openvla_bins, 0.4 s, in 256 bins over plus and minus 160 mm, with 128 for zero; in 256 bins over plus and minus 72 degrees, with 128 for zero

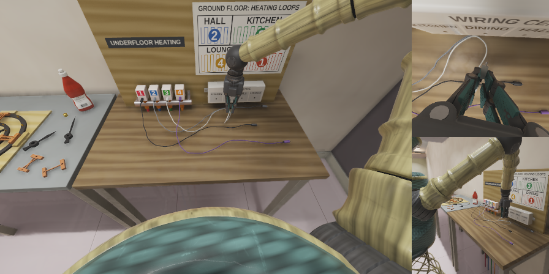R 119 -143 786, 1 65 76, 98 15 -15, 11. Base. Head -12 49. Camera 594, 0 -65 -76

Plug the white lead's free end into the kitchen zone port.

87 116 141 128 113 111 0 128 128 128 128 128
